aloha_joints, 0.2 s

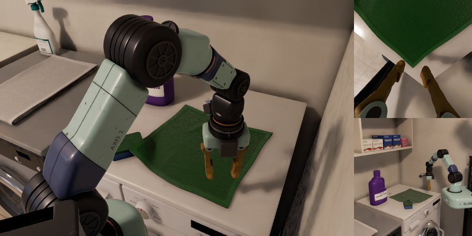R joints 66 34 99 0 48 -50, 187 -288 88, 0 0 -100, -28 -96 0, 38. Torso joints 751. Camera -193 -84 567, 76 -21 -61, -30 -95 -4
[1.152, 0.587, 1.726, -0.005, 0.829, -0.869, 0.38, 0.751]

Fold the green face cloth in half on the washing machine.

[1.152, 0.576, 1.723, -0.005, 0.843, -0.869, 0.38, 0.726]
